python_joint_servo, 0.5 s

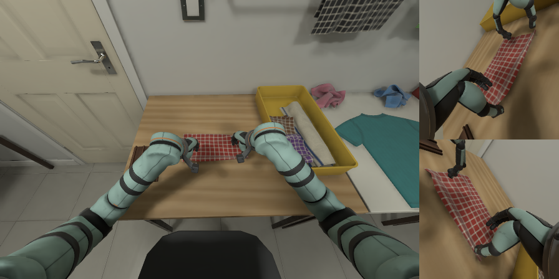R joints 30 25 -26 121 57 -110 61, 458 -109 61, -1 0 -100, 94 35 -1, 48, tips 12 9 104, 18 69 105, 4 70 105. L joints 30 19 -33 123 52 -117 69, 430 64 59, 0 1 -100, -94 34 0, 47, tips 12 -9 104, 18 -69 106, 3 -70 105. Torso joints 235. Base. Head 0 46. Camera 142 0 551, 59 0 -81, 0 -100 0
right.servo_j([0.520, 0.436, -0.457, 2.110, 0.987, -1.928, 1.071])
right.gripper.move(0.048)
right.move_thumb(0.012, 0.009, 0.104)
right.move_index(0.018, 0.069, 0.105)
right.move_middle(0.004, 0.070, 0.105)
left.servo_j([0.522, 0.337, -0.572, 2.150, 0.905, -2.036, 1.206])
left.gripper.move(0.047)
left.move_thumb(0.012, -0.009, 0.104)
left.move_index(0.018, -0.069, 0.106)
left.move_middle(0.003, -0.070, 0.105)
torso.move(0.235)
base.move(0.000, 0.000, 0.000)
head.move(-0.001, 0.799)

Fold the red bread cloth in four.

right.servo_j([0.629, 0.483, -0.457, 1.948, 1.154, -1.726, 0.698])
right.move_index(0.017, 0.069, 0.105)
left.servo_j([0.596, 0.414, -0.575, 2.076, 1.074, -1.814, 0.862])
left.gripper.move(0.048)
left.move_index(0.018, -0.070, 0.106)
